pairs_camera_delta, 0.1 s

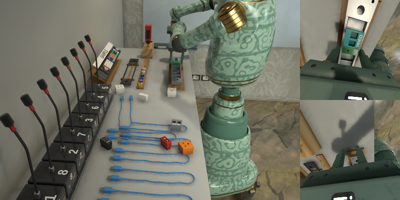R 170 -388 1942, -2 88 47, 100 5 -6, 34. L 168 -245 1791, -2 88 48, 100 5 -5, 58. Base. Camera 1474, 1 -88 -47

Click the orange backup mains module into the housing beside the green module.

R: position x=+0 y=+0 z=+0 | L: position x=-1 y=+0 z=-1 rotation rx=+0.0 ry=+0.0 rz=-0.2 | base forward=+0 left=+0 turn_left=+0.0
